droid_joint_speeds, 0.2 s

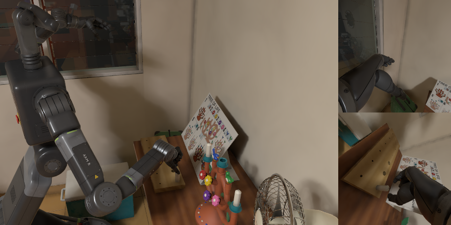R joints 9 47 -19 106 58 -52 -56, 454 -276 99, 42 -17 -89, 37 93 0, 23, tips 15 21 124, 15 73 126, 6 43 74, -10 41 66, -22 39 60. L joints 28 87 20 136 68 -79 95, 384 334 576, 65 -39 -66, -70 -64 -31, 96, tips 15 12 123, 21 -106 124, 4 -106 125, -13 -107 122, -28 -104 102. Torso joints 367. Base. Camera -118 -1155 971, 45 75 -49, 86 -51 1

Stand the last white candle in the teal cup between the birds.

[0.00, -0.03, -0.02, -0.05, -0.01, 0.03, -0.03, 0.76, 0.000, 0.000, 0.000, 0.000, 0.000, 0.000, 0.000, 0.000, 0.000, 0.000, 0.000, 0.000, 0.000, 0.000, 0.000, 0.00, 0.01, 0.00, -0.01, 0.00, 0.01, 0.00, 0.00, 0.000, 0.000, 0.000, 0.000, 0.000, 0.000, 0.000, 0.000, 0.000, 0.000, 0.000, 0.000, 0.000, 0.000, 0.000, -0.002, 0.000, 0.000, 0.00]
